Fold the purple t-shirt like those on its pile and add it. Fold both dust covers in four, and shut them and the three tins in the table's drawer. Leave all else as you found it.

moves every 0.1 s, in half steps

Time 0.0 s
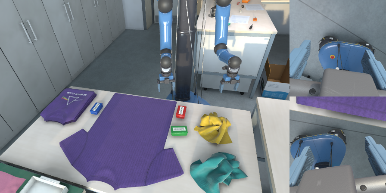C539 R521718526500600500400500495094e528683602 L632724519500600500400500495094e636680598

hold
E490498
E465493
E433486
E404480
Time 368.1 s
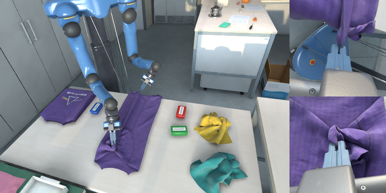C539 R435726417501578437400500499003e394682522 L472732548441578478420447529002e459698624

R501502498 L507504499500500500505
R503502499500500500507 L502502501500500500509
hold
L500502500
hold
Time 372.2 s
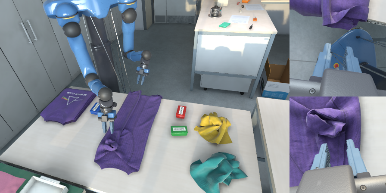C539 R428715429494594466401500517032e395679518 L472721555470587461407483534025e448695642

R485524487511512497500
R489524491510510499500
R495528497507506499500
R499530497
R501532498
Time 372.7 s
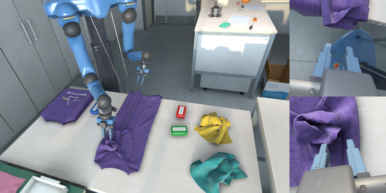C539 R426722427493596473403500523032e395676514 L472721555470587461407483534025e448695642

R501532498
R500526500
R500518500500500500493
R501510498
R502502497498500499490
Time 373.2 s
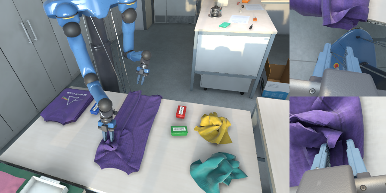C539 R426728427493596473403500523031e394676514 L472721555470587461407483534025e448695642

R504498498
R506500497500500500490
R508500498500500500490
R508498498500500500493
R508500498500500500494
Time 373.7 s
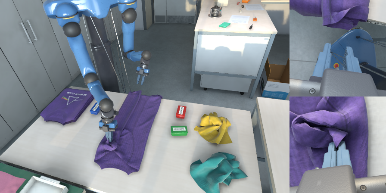C539 R428728426493596473403500524004e395676513 L472721555470587461407483534025e448695642

R506500497
R505500498500500500495
hold
hold
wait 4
R500490500497498501500
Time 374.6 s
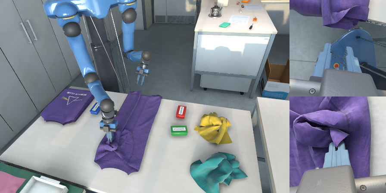C539 R429728425493596473403500524002e396675513 L472721555470587461407483534025e448695642

R501482498495496502500
R505478498493494501500
R508476498492492502500
R511476497489492503500
R515476494487492502500
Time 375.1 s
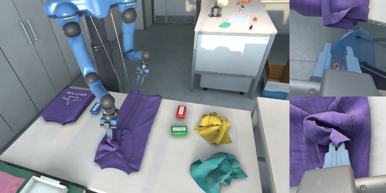C539 R430723425494594466402500518002e396677515 L472721555470587461407483534025e448695642

R526476491485490503500
R535476487483486502500
R539482488481486501500
R541490489481486501500
R541502489481486501500
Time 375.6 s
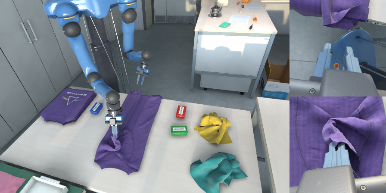C539 R440717422497586450400500506002e399678518 L472721555470587461407483534025e448695642

R536510488483488502500
R535516490484488500500
R530518492485490498500
R524518495487492499500
R518516496489494499500
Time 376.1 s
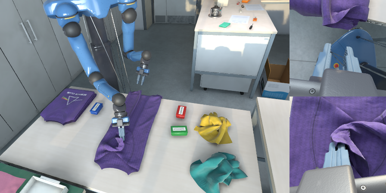C539 R449721419502578437400500496002e401679521 L472721555470587461407483534025e448695642

R515516497491494500500
R510514499493494501500
R505508498496496500500
hold
hold
